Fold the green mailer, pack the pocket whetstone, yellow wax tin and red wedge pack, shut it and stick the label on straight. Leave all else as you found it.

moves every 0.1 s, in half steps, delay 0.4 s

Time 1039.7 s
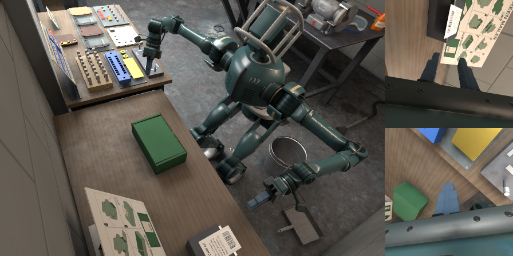C549 R467689483487590457520544587000e493669574 L568685321417533456471406484035e680678380

L472526484
hold
L500500500
hold
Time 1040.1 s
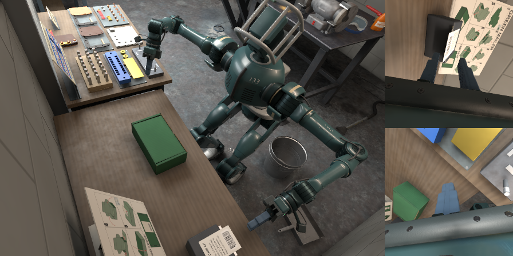C549 R467689483487590458520544587000e493669574 L565692307417531454473405485035e675674376

L497500500
L482502493
L467506483
L463506479
L466504482
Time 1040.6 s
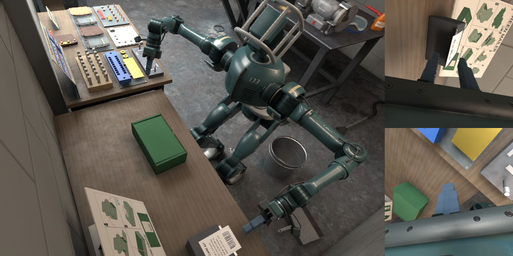C549 R467689483487590458520544587000e493669574 L563694306417531454473405485035e671672373

L470502483
L474502484
L485500490
hold
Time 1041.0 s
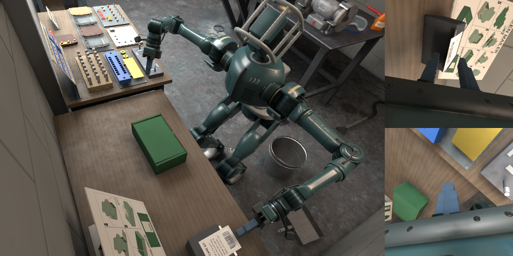C549 R467689483487590458520544587000e493669574 L556695303417531454473405485035e666670370

hold
L500500500500500500465
hold
hold
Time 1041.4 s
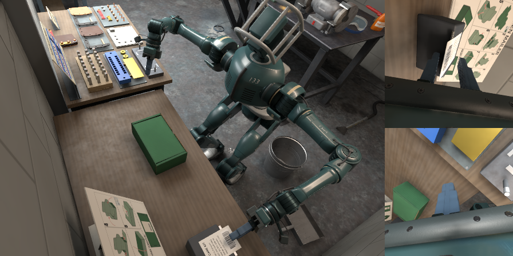C549 R467689483487590458520544587000e493669574 L552695301417531454473405485035e660668367

hold
hold
hold
L502502501501500498500
hold
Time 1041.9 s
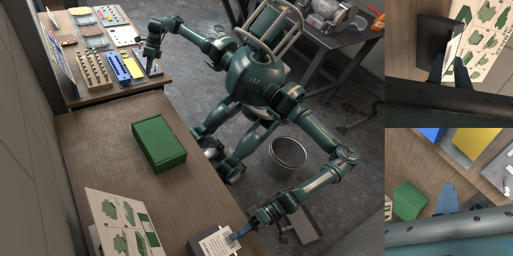C549 R467689483487590458520544587000e493669574 L552695300417531454473405485016e660668367

hold
L503484503
L506464502
L510442506
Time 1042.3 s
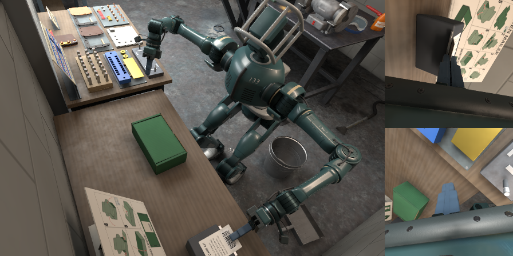C549 R467689483487590458520544587000e493669574 L552695300417531454473405485000e660668367

L515438510
L519430518
L517424530
L493442552
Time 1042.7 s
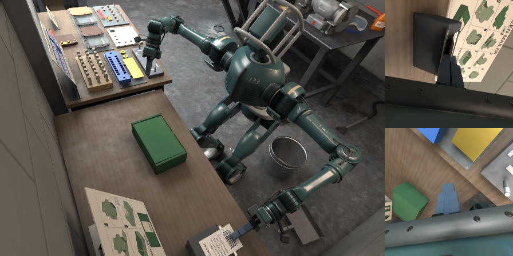C549 R467689483487590458520544587000e493669574 L552693300417531454473405485000e661668368

L465468573500498500500
L445486584
R501498493 L438494589e479482490
R498490456500502497500 L435500589e469476487
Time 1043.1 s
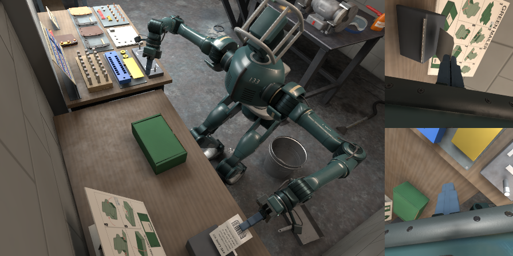C549 R467689483487590457520544587000e493669574 L556677305417531454473405485000e665667370

R496482418500504494500 L435498589e460472485
R494478398501504493500 L437500588502498501500
R494476395501504493500 L435498592
R494476395501504493500 L434500591
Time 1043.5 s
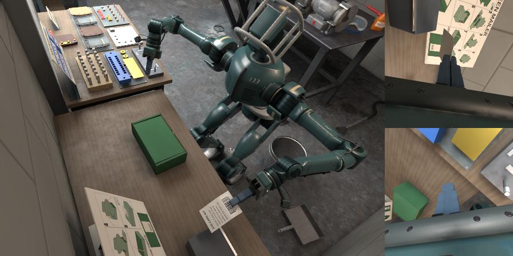C549 R467689483487590458520544587000e493669573 L548672319417531453473405485000e663665369

R495478397501504493500 L436500588
R495478397501504493500 L436498588e418468489
R495478397500504494500 L436498588500498500500e409464494
R496476400500504494500 L438500589e403466500
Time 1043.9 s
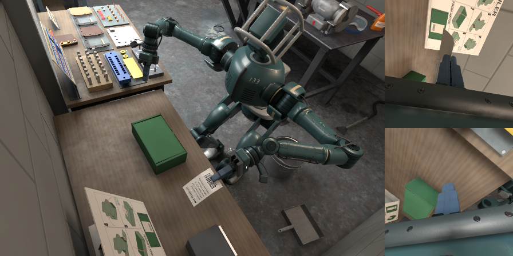C549 R466684463491591459524542587000e483664555 L532672341418531453473405485000e653660366

R495476397500504494500 L437500591e398470506
R494478398500504494500 L436500588e396472515
R497480398500504494500 L435498589e394472523
R505490405500504494500 L438498589e395476532
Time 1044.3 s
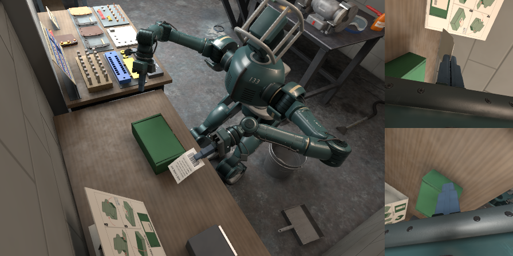C549 R465680441495591460529540587000e478659532 L519672360418531452473405484000e636653363

R516500406500502494500 L437500591e394482539
R526514420 L442508582500498500500e403492541
R536526426 L448516574e414494543
R542534431 L458534562
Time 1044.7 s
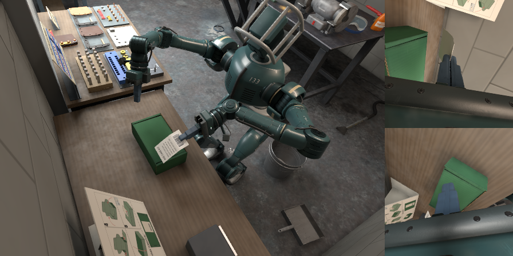C549 R464675420498592461534538586000e481654509 L505672380418531452473405484000e614647366

R542536438 L470548545
R527524462 L484536526
L495512509
hold
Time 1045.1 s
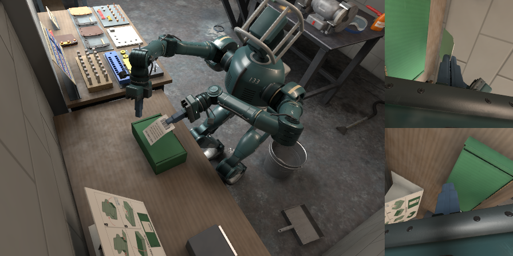C549 R469677403500592461536536586000e488653491 L494673396419531451473405484000e593644375

R500500500
hold
hold
L498498499
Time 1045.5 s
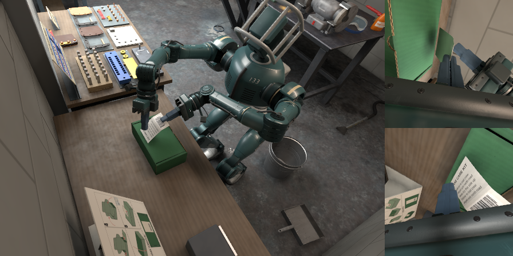C549 R475682393500592461536537586000e491655485 L489680404419531451473405484000e585647378

L500498497
hold
hold
hold
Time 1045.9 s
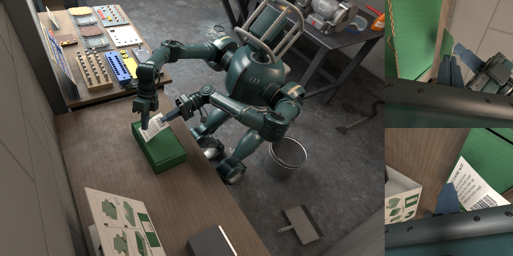C549 R476682393500592460536537586000e491655485 L489680404419531451473405484000e585647378

L502514501
R500502500 L504528501
R502512501 L507534504
R503522503 L513532506
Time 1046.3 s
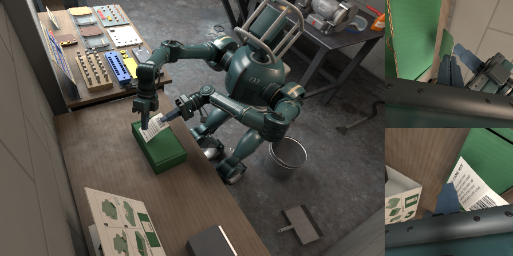C549 R476682393500592460536537586000e491655485 L489680404419531451473405484000e585647378

R503526503 L512532507
R503528503 L510532506
R503528503 L508534506
R503528503 L506532505
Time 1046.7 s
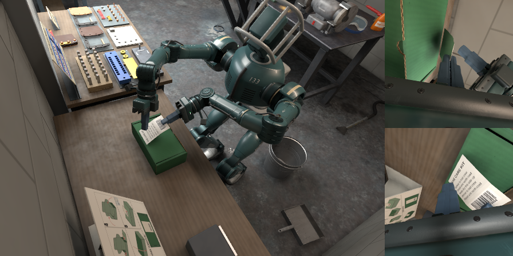C549 R476683393500592460536537586000e490655485 L489684404419531451473405484000e584649378

R503526503 L503520503
R503528503
R503534503502500501500
R500536500 L500500500500500500514
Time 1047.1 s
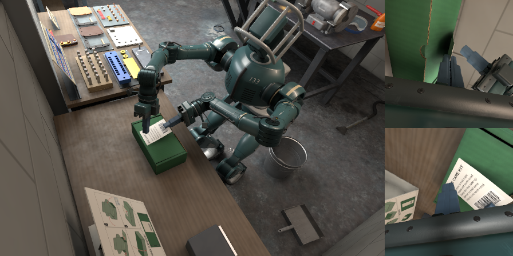C549 R477689394500592460536537586000e488658487 L492691405419531451473405484000e583653377

R501524498 L500496500
R500514500500500500500 L500494500
L500494500
L503498500
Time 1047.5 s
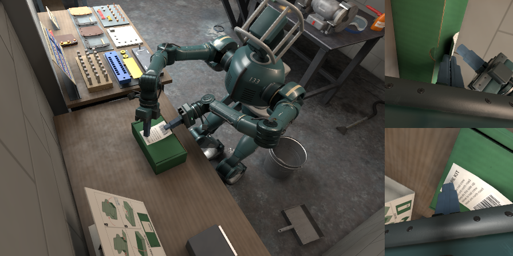C549 R477695394500592461536537586000e487661489 L492694406419531451473405484000e583654377

L521496512
R500510500 L542494522e507486501
R504500501 L553492518500500500503
R512488507 L556490502500500500514
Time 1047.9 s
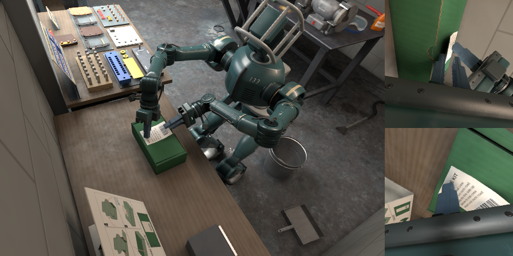C549 R477697394499592460535538586000e486662489 L492693406419531451474405484014e583654377

R537488521 L563482475
R554494532 L571476447500498500515
R540512524 L574474434
R515524507e493504515 L574476431500500500513e619492462
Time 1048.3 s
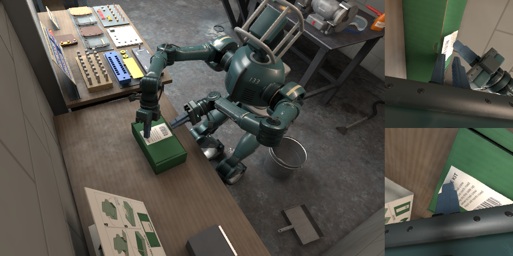C549 R477697394499592460535537586000e486662489 L500692409418531451473405484014e585652377

R503520500 L574476431500500500500e628496469
L567478436e625506479
L543488458
R500510500
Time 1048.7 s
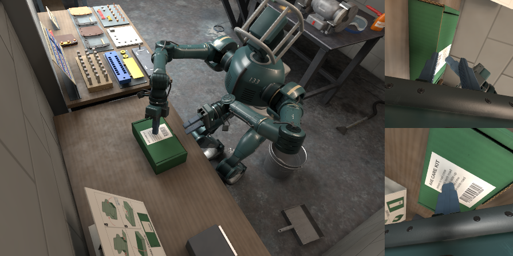C549 R485696399499592461535537586000e484662495 L512688402419531451474405484039e602650368

R504498501
R513486506
R537486521
R552494531
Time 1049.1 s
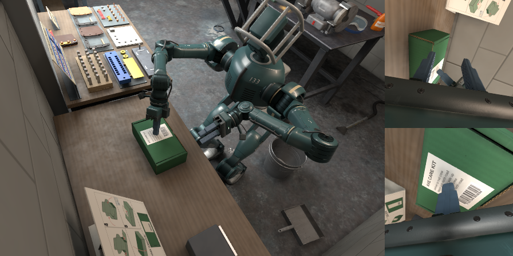C549 R486697400499592460535538586000e484662495 L528683388418531451474405484050e626651363

R538514524
R514524509
R502520501
hold
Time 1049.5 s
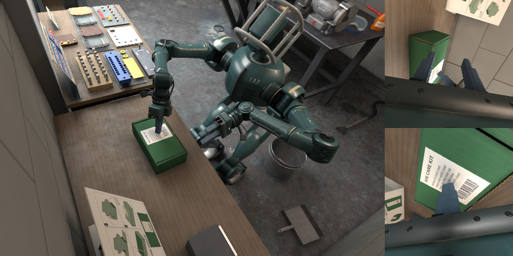C549 R490695402500592461535537586000e483660497 L528683387419531451474405484050e626651363

hold
hold
hold
R500480500
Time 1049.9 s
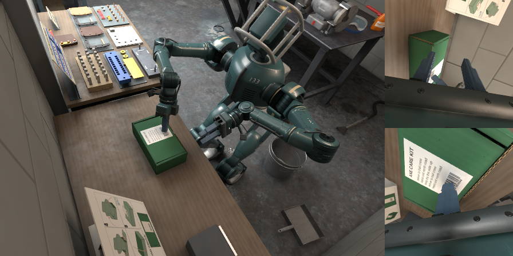C549 R494698405499592460535537586000e482661500 L528683388419531451474405484050e626650363

R499450504501500498513
R491434516
R482440534500500500525
R469450555
R463458571500500500519
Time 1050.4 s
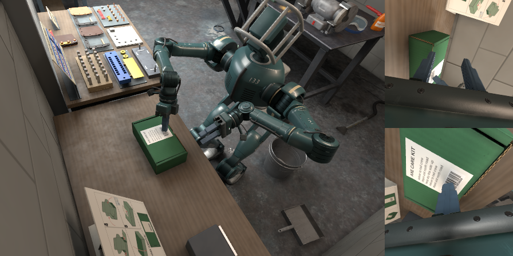C549 R494697405499592461535536586000e482661499 L528683387419531451474405484050e626651363

R460464581
R459466583500500500515
R458466585
R459466583500500500515e496496570
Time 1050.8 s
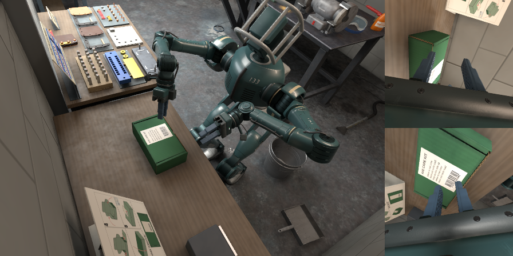C549 R491684412499592461535537586025e481656505 L528683387419531451474405484050e626650363

R459466583e500494571
R461468577
R476482547
R490494518
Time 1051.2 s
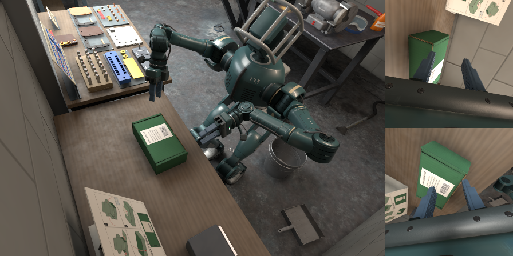C549 R481675432499592460535537586053e479655521 L528683387419531451474405484050e626650363

hold
hold
hold
hold
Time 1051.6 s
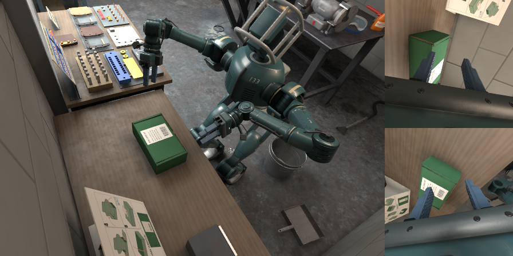C549 R474670444499592460535538586060e479655533 L528683388419531451474405484050e626650363

R500500497
hold
hold
hold
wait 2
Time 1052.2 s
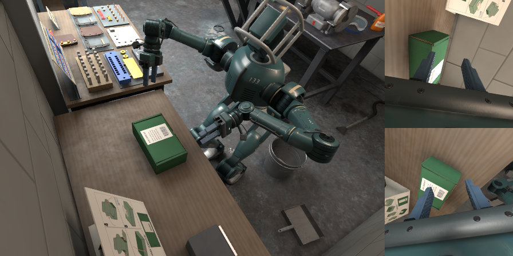C549 R474670444499592460535537586060e479655533 L528683387419531451474405484050e626650363

hold
hold
hold
hold
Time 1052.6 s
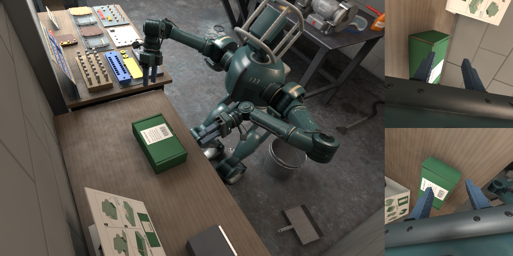C549 R474670444499592460535537586060e479655533 L528683387419531451474405484050e626650363

hold
hold
hold
hold
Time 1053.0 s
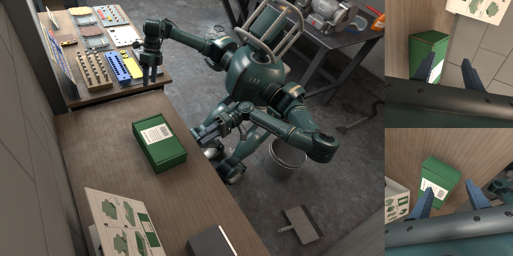C549 R474670444499592460535537586060e479655533 L528683387419531451474405484050e626650363

done
